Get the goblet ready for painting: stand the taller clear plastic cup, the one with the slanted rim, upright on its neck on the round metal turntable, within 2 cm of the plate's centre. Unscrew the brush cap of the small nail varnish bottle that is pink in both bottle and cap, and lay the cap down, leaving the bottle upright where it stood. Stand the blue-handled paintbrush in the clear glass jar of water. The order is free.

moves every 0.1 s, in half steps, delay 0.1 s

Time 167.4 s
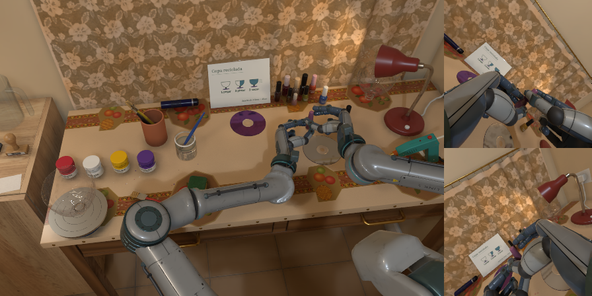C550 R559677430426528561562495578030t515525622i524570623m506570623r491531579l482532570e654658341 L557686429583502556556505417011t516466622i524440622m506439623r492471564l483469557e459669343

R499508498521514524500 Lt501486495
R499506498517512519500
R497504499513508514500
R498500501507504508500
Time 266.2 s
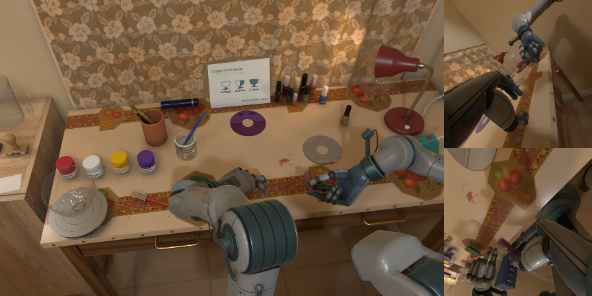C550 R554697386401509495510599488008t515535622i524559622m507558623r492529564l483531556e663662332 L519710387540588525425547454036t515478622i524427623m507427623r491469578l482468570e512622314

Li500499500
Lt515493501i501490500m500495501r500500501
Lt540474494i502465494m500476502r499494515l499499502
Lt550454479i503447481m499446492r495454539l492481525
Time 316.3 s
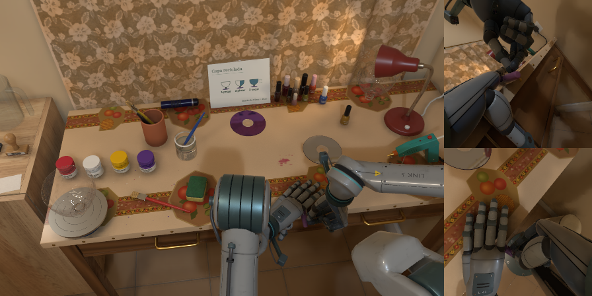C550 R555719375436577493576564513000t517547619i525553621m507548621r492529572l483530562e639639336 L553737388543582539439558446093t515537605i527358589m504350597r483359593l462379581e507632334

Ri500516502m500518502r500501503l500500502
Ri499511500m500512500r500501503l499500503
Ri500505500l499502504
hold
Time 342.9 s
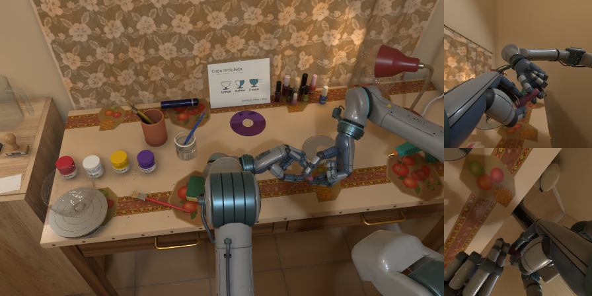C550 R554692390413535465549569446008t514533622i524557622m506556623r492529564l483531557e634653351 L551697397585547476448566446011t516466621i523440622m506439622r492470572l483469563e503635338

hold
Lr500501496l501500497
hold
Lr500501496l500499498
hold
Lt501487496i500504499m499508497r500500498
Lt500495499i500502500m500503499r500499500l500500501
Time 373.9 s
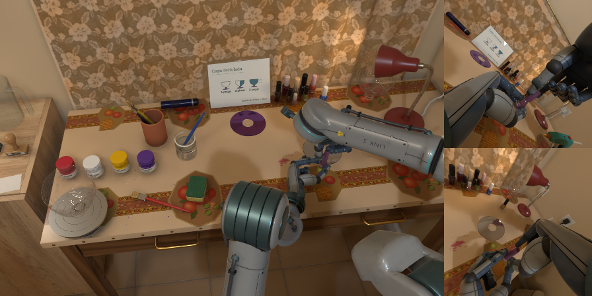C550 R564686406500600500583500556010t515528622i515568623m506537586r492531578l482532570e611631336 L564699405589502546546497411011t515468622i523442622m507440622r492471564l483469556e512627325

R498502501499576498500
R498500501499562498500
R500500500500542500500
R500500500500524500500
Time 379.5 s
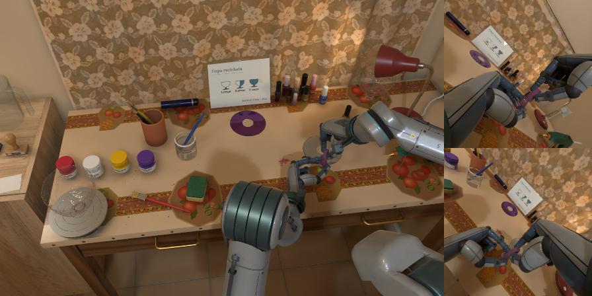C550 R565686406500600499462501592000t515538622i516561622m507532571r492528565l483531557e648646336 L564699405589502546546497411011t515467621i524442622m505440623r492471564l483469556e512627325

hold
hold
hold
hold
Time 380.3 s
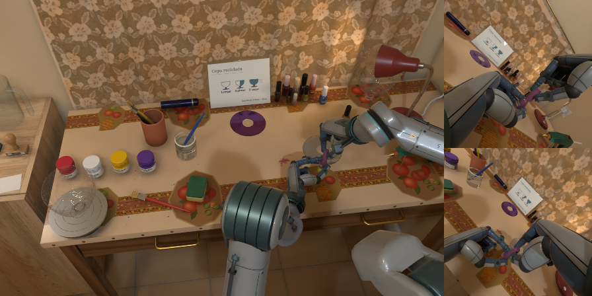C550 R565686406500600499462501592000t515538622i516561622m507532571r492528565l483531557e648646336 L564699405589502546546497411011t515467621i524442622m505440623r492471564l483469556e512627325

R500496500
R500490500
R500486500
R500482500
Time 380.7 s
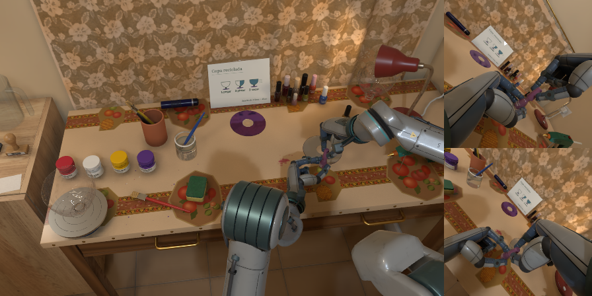C550 R565685406500600499462501592000t515538622i516561622m507532571r492528565l483531557e648645336 L564699405589502546546497411011t515467621i524442622m505440623r492471564l483469556e512627325

R500474500
R500468500
R500470500
R500476500
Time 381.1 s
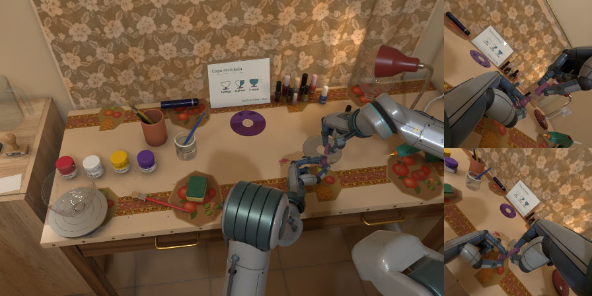C550 R565680406500600499462501593000t515538622i516561622m507532571r492528565l483531557e647644335 L564699405589502546546497411011t515467621i524442622m505440623r492471564l483469556e512627325

R500486500
hold
R500500500
hold
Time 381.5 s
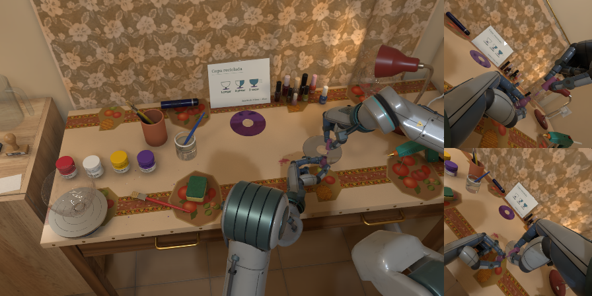C550 R565676406500600499462501592000t515538622i516561622m507532571r492528565l483531557e646643335 L564699405589502546546497411011t515467621i524442622m505440623r492471564l483469556e512627325

hold
hold
R510502503499508504500
R520504504501516508500
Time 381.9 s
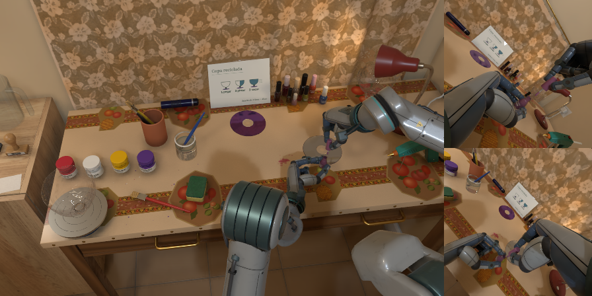C550 R565676406500600499462501592000t515538622i516561622m507532571r492528565l483531557e646643335 L564699405589502546546497411011t515467621i524442622m505440623r492471564l483469556e512627325

R531504504500524513500
R538506506499528515500
R541506507499532515500
R541508507501532515500
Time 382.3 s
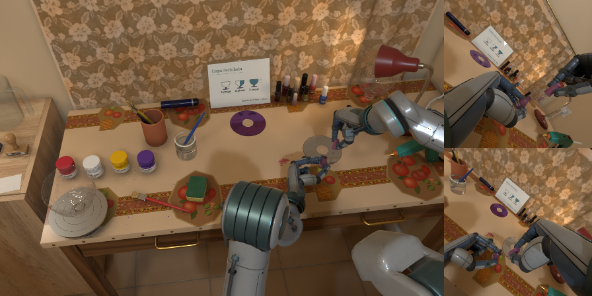C550 R570677407493600499475499597000t515538622i516561622m507532571r492528565l483531557e651645332 L564699405589502546546497411011t515467621i524442622m505440623r492471564l483469556e512627325

R539506508501532515500
R541506507499532515500
R540508505499530515500
R538508506499530515500
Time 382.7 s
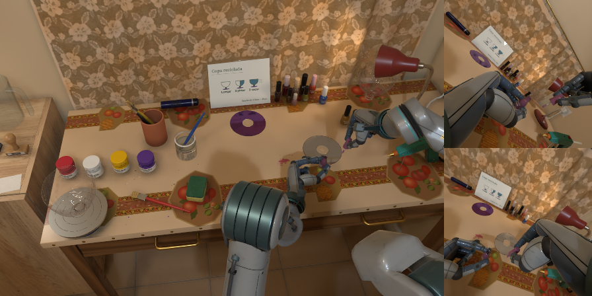C550 R579678409479598503503497600000t515538622i516561622m507532571r492528565l483531557e657648328 L564699405589502546546497411011t515467621i524442622m505440623r492471564l483469556e512627325

R536512507501532516500
R534518507503532516500
R529528509504530518500
R522536509506528517500
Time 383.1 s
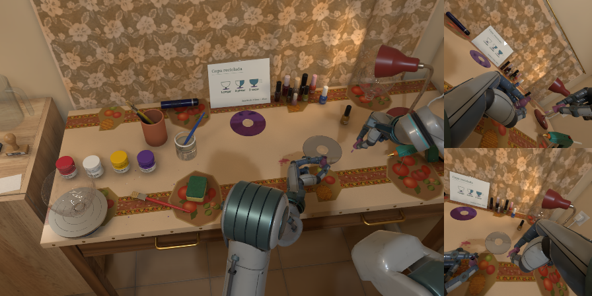C550 R586681410470595509524498597000t515538622i516561622m507532571r492528565l483531557e662652325 L564699405589502546546497411011t515467621i524442622m505440623r492471564l483469556e512627325

R520546510508528518500
R516550509510528518500
R514554510511528519500
R512556511511528519500
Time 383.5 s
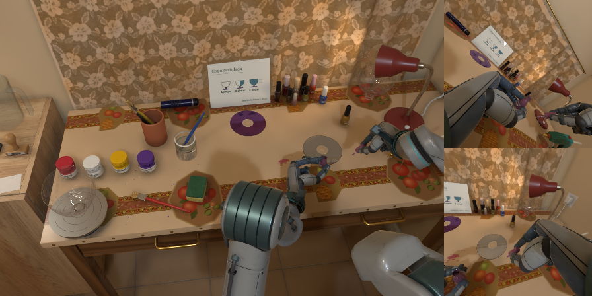C550 R592690413459588524547498588000t515538622i516561622m507532571r492528565l483531557e667658323 L564699405589502546546497411011t515467621i524442622m505440623r492471564l483469556e512627325

R512558511511526519500
R511556509510526518500
R506552506508520512500
R503550503504512507500
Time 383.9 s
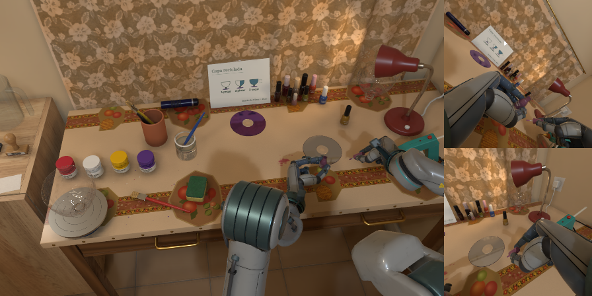C550 R594702416453579539564499577000t515538622i516561622m507532571r492528565l483531557e669663324 L564699405589502546546497411011t515467621i524442622m505440623r492471564l483469556e512627325

R503546501
R504540499501502502500
R507532496
R508524493499500498500
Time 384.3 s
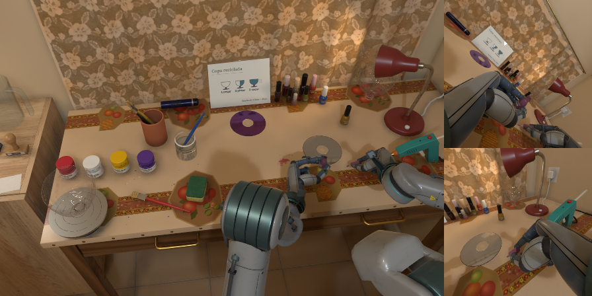C550 R595712417453577544568500574000t515538622i516561622m507532571r492528565l483531557e670666325 L564699405589502546546497411011t515467621i524442622m505440623r492471564l483469556e512627325

R507520491494500494500e501508502
R504518494488500489500
R502514499487500487500
R502508499489500487500
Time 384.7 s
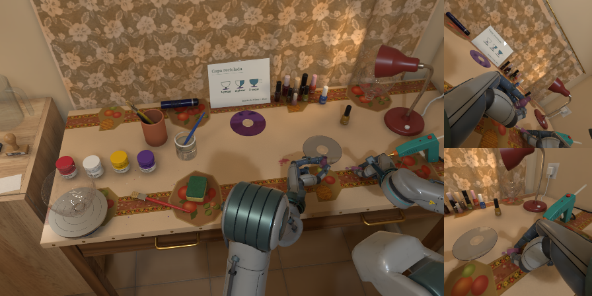C550 R597717415456580540568500573000t515538622i516561622m507532571r492528565l483531557e670668325 L564699405589502546546497411011t515467621i524442622m505440623r492471564l483469556e511627325

R502504499493500492500
hold
hold
hold
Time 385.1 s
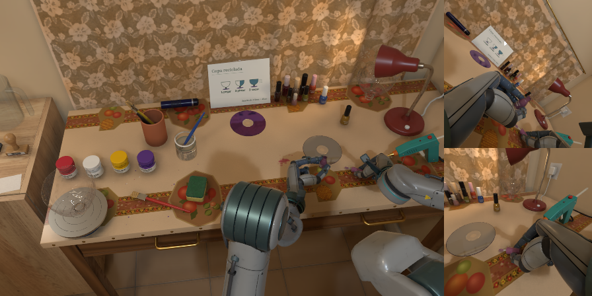C550 R597718415461585536568500574000t515538622i516561622m507532571r492528565l483531557e668665327 L564699405589502546546497411011t515467621i524442622m505440623r492471564l483469556e511627325

R500504500
R500508500
R500508500
R500508500
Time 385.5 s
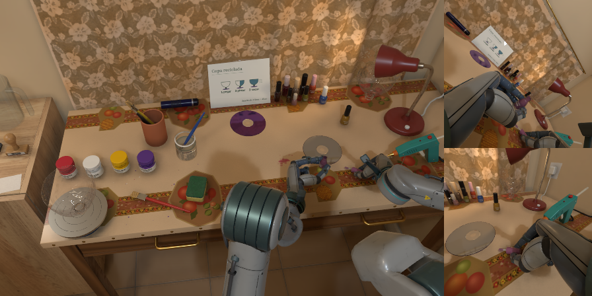C550 R597719415461585536568500573000t515538622i516561622m507532571r492528565l483531557e668665327 L564699405589502546546497411011t515467621i524442622m505440623r492471564l483469556e511627325

R500508500
R500498500
hold
hold
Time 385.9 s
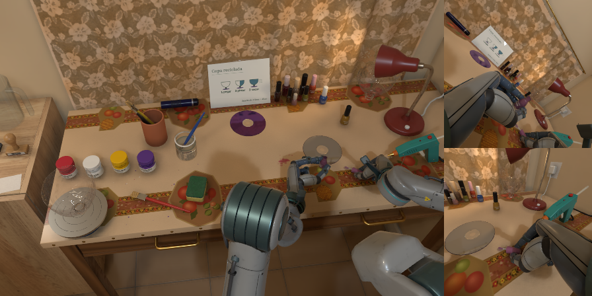C550 R597719414461584536568500574000t516538622i516561622m507532571r492528565l483531557e668665327 L564699405589502546546497411011t515467621i524442622m505440623r492471564l483469556e511627325

hold
hold
hold
R498502501499500498500
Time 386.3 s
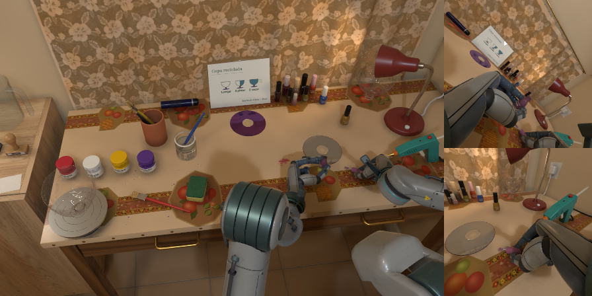C550 R597719415461585536568500574000t515538622i516561622m507532571r492528565l483531557e668665327 L564699405589502546546497411011t515467621i524442622m505440623r492471564l483469556e511627325

R498504501
R500506500
R500508500
R500508500
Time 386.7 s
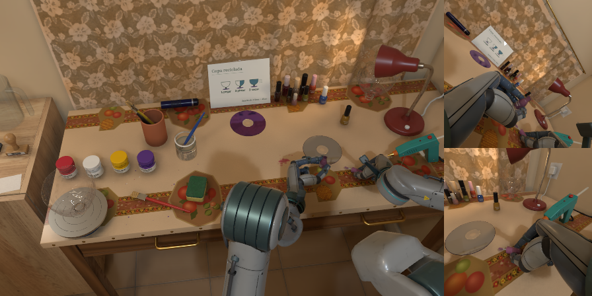C550 R597719415461585536568500574000t516538622i516561622m507532571r492528565l483531557e668665327 L564699405589502546546497411011t515467621i524442622m505440623r492471564l483469556e511627325

R500508500t501510496m500500499r500501498
hold
hold
R501500502
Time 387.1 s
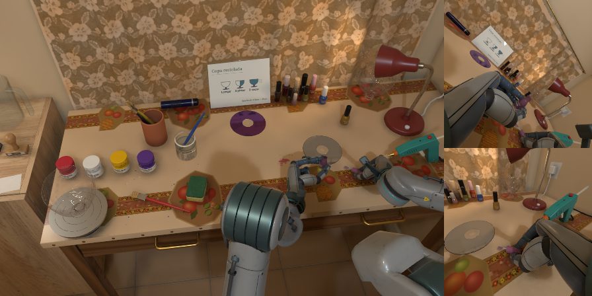C550 R597720414461585536568500573000t516538622i516561622m507532570r492529564l483531557e668665327 L564699405589502546546497411011t515467621i524442622m505440623r492471564l483469556e511627325

hold
R498502501
hold
hold
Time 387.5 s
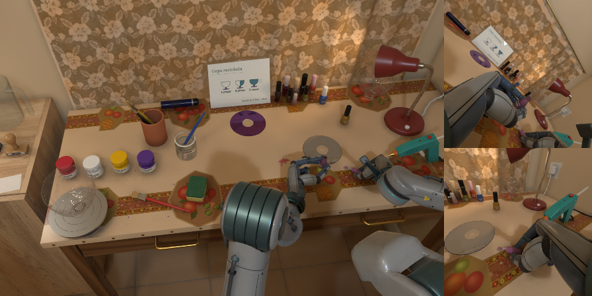C550 R597719415461585536568500574000t516538622i516561622m507532570r493529564l483531557e668665327 L564699405589502546546497411011t515467621i524442622m505440623r492471564l483469556e511627325

hold
Rt500506498i501493498
Rt500501500i500499500r500500499
Rt500498500i500502500r499500500l499500500
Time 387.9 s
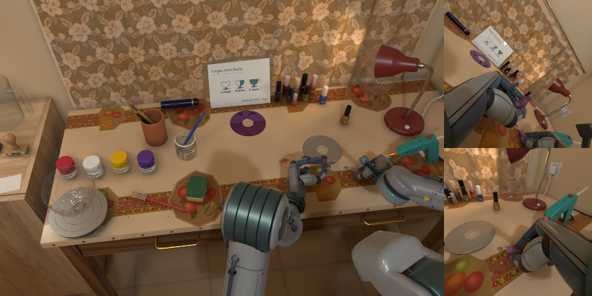C550 R597719414461585536568500573000t516538622i516561622m507532570r493529564l483531557e668665327 L564699405589502546546497411011t515467621i524442622m505440623r492471564l483469556e511627325

Rt500496500i499504501r499500500l499500500
Rt500491500i499507501m500500503r500500502l500500502
Rt499490500r500501507l501500504
Rt499491500i500502500m500502510r500501505l500500509
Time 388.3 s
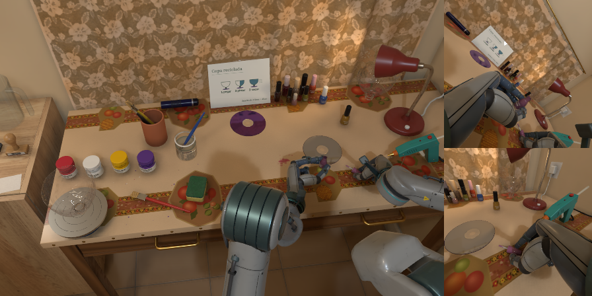C550 R597720415461585536568500574000t516534622i515566623m507532570r492529565l482531557e668665328 L564699405589502546546497411011t515467621i524442622m505440623r492471564l483469556e511627325

Rt499493500m500501507l500500505
Rm500500508r500501503l500500506
Rm500501506r499501503l501500505
Rt499498501r499501503
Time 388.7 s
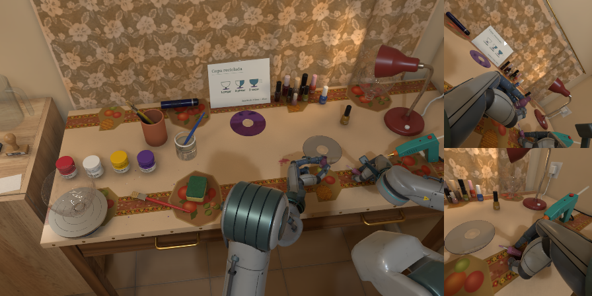C550 R597720415461585536568500574010t515525621i515567623m507533580r492530571l482531564e668665328 L564699405589502546546497411011t515467621i524442622m505440623r492471564l483469556e511627325

R500498500t499499501r499501503
R500496500t499500501m499501502r500501503l500501502
Rm499501502
Rt500503500m500501502r500500502l500501502
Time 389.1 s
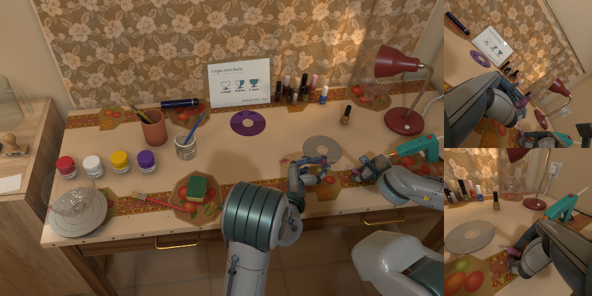C550 R597719414461585536568500574012t515524622i515567623m507534584r491531576l482531568e668665327 L564699405589502546546497411011t515467621i524442622m505440623r492471564l483469556e511627325

Rm500502502
Rl500501502
R500494500 L498500505
R500480500 L493500515
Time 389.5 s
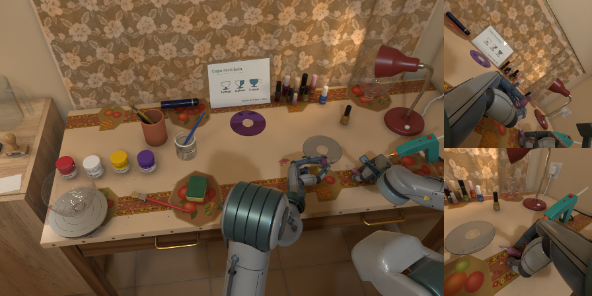C550 R597719415461585536568500574010t515526622i515567623m506536587r491531578l482532570e668665327 L564699405589502546546497411011t515467621i524442622m505440623r492471564l483469556e511627325

R498468501t500501500 L486498528
R494462500503500501500 L483498536
R483456500506502506500 L480500541
R465452497511502513500 L480500541501500502500
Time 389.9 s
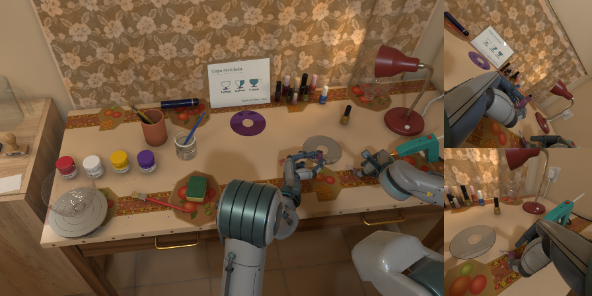C550 R596713415461584537568499573010t515527622i515567623m506537587r491531578l482532570e668663326 L562698411589502546546497411011t515467621i524442622m505440623r492471564l483469556e509628327

R446446497517502519500 L478498541
R434442498522502522500 L478498541
R429442497526504525500 L481498538e494510515
R427440496526504527500 L484498533
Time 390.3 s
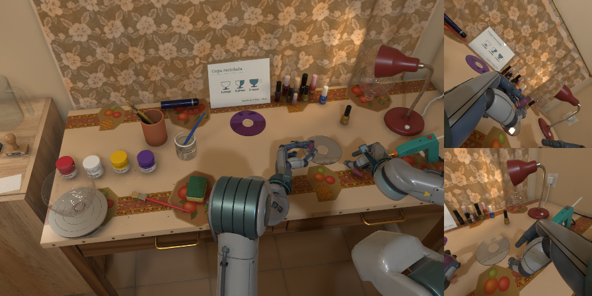C550 R585701414452574547569499572010t515527622i515567623m506537587r491531578l482532570e665660328 L558698420589502545546498411011t515467621i524442622m505440623r492471564l483469556e505630332

R430446499523502524500 L491500522
R429454508520502521500 L495500510
R433470519517502518500
R441488531510502511500
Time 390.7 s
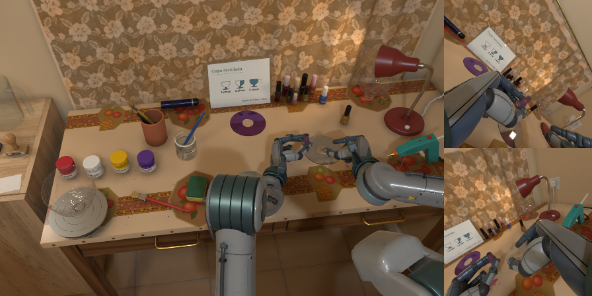C550 R569688415441555560571500570010t515527622i515567623m506537587r491531578l482532570e657654334 L555698425589502546546498411011t515467621i524442622m505440623r492471564l483469556e505632334

R453504535504500505500e457498540 L500500500
R466508531e469504532
R480508522
R491502510
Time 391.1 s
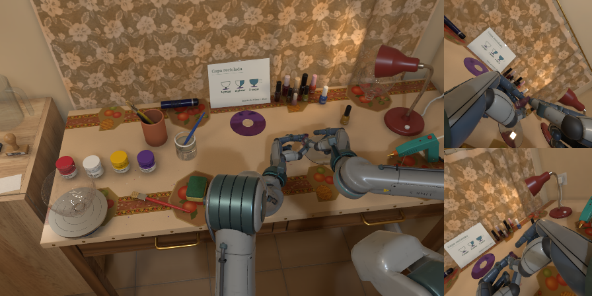C550 R558688422439549562571500570010t515527622i515567623m506537587r491531578l482532570e648653342 L555698425589502546546498411011t515467621i524442622m505440623r492471564l483469556e505632333

hold
hold
hold
R499506503
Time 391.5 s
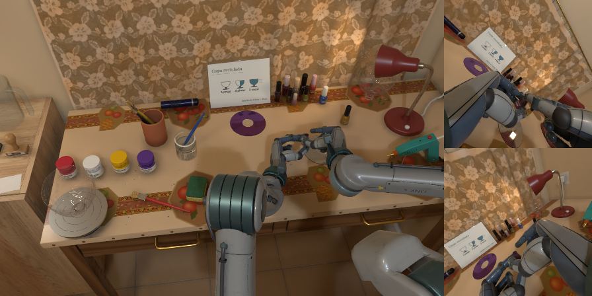C550 R557688423439549562571500570010t515527622i515567623m506537587r491531578l482532570e647653343 L555698425589502546546498411011t515467621i524442622m505440623r492471564l483469556e505632333

R496512506498500501500
R496514506496500501500
R495510504496500501500
R496506501
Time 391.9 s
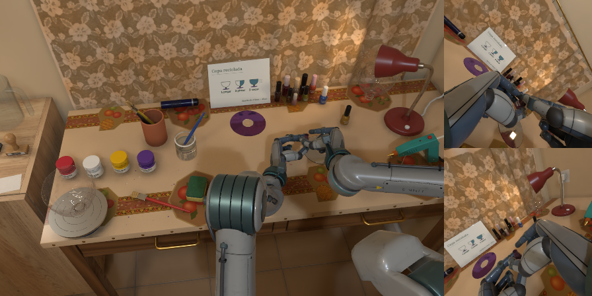C550 R556690424439549562571501570010t515527622i515567623m506537587r491531578l482532570e646653344 L555698425589502546546498411011t515467621i524442622m505440623r492471564l483469556e505632333

L500500500502500499500
hold
L500500500
R500500500t500506500i500498500
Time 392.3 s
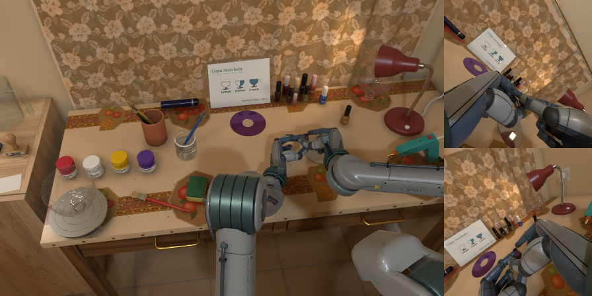C550 R556691424438550561571502570010t515527622i515567623m506537587r491531578l482532570e645653345 L555698425589502546546498411011t515467621i524442622m505440623r492471564l483469556e505632334

hold
Rt500506500i500498500
Rt500505500i500497500
Rt500504500i500496500
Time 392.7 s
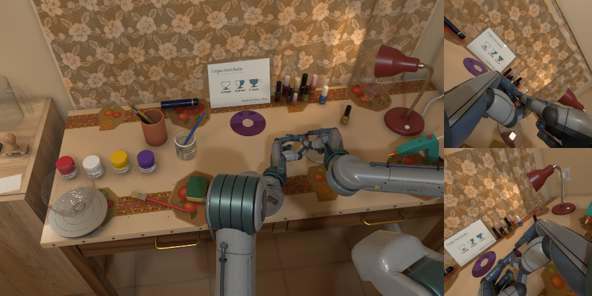C550 R556691424438550561571502570003t515533622i515566623m506537587r491531578l482532570e645653345 L555698425589502546546498411011t515467621i524442622m505440623r492471564l483469556e505632334

Rt500504499i501496499
Rt500505499i501495499
Rt500504500i500501500
Rt500502499m500499499r500500499l501500500
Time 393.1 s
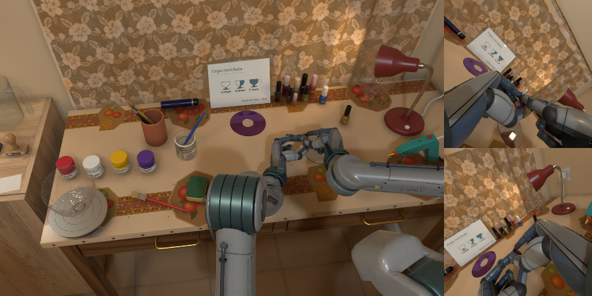C550 R556691424438550561571502570000t515537622i516562622m506537587r491531578l482532570e645653345 L555698425589502546546498411011t515467621i524443622m505440623r492471564l483469556e505632334

Rt501506497i500496499m500498496r500499496l501500497
Rt501510495i501491498l502499496
Rm500498496r500499496l502499496
Rm500498496r500499496l502500496
